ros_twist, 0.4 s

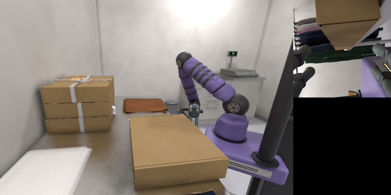R 247 41 56, -12 99 -6, -5 -7 -100, 86, tips 18 -51 146, 18 51 147, -18 51 147, -18 -51 147. Camera 171 792 398, 42 -86 -30, -89 -45 2

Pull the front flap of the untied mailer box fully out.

twist: {linear: {x: 0.005, y: 0.012, z: -0.026}, angular: {x: 0.07, y: 0.02, z: 0.00}}
gripper: {position: 0.086}
thumb: {thumb_x: 0.000, thumb_y: 0.000, thumb_z: 0.000}
index: {index_x: 0.000, index_y: 0.000, index_z: 0.000}
middle: {middle_x: 0.000, middle_y: 0.000, middle_z: 0.000}
ring: {ring_x: 0.000, ring_y: 0.000, ring_z: 0.000}
